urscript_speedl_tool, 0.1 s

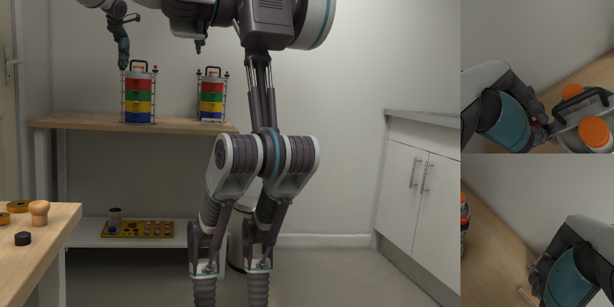R -145 -106 1745, 1 100 -1, -41 1 91, 0, tips 29 53 100, 26 59 153, 8 54 93. L -488 -28 1737, 0 100 1, 14 1 -99, 2, tips 21 -46 153, 33 -68 154, 8 -68 153. Base. Camera 1023, 1 20 98, 100 -7 0

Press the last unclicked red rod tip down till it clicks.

speedl(in_tool([0.000, 0.000, 0.000, 0.00, 0.00, 0.00]), a=5) # right
rq_move(255) # right
set_thumb([0.000, 0.000, 0.000]) # right
set_index([0.000, 0.000, 0.000]) # right
set_middle([0.000, 0.000, 0.000]) # right
speedl(in_tool([0.003, -0.002, 0.012, 0.00, 0.00, 0.00]), a=5) # left
rq_move(255) # left
set_thumb([0.000, 0.000, 0.000]) # left
set_index([0.000, 0.000, 0.000]) # left
set_middle([0.000, 0.000, 0.000]) # left
set_base([0.000, 0.000, 0.00])
